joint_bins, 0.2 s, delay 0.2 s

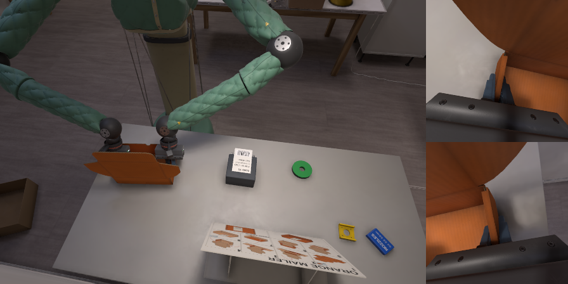R joints 66 36 -103 103 -146 64 -95, 741 -98 21, 45 0 -90, 1 -100 1, 9. L joints 75 38 -114 106 34 -60 93, 744 137 40, 48 1 -88, 1 -100 0, 9. Torso joints 875. Base. Camera 1217 360 959, -57 -5 -82, -5 100 -3

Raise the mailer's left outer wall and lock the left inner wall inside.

128 128 128 128 128 128 128 18 126 127 128 126 126 129 128 18 128 128 128 128
